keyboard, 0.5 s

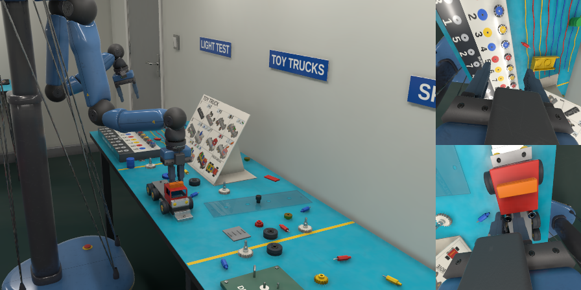R -135 587 1394, 0 100 0, -91 0 -42, 20. L -417 442 2090, 22 97 11, 97 -23 8, 65. Base. Camera 668, 0 31 95, 100 -1 0

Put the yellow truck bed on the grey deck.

R> d15 r43 w17 q2 l1
